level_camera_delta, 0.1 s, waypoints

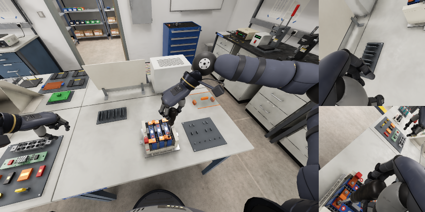R 52 371 288, 1 100 0, -93 1 -37, 24, tips 15 26 124, 24 65 125, 6 66 125, -10 40 59, -21 40 54. L -418 432 239, 0 100 0, -53 0 -85, 19, tips 15 -23 125, 16 -70 125, 6 -43 74, -10 -40 66, -21 -39 59. Base. Camera 675, 0 74 67, 100 0 0

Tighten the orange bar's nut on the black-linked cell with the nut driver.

R499500500500546501486t502518495i499492498m500491497r500501498l500500498 L499501500499501500499t500500500i500500500m500499500r500500500l500500500 B500500500
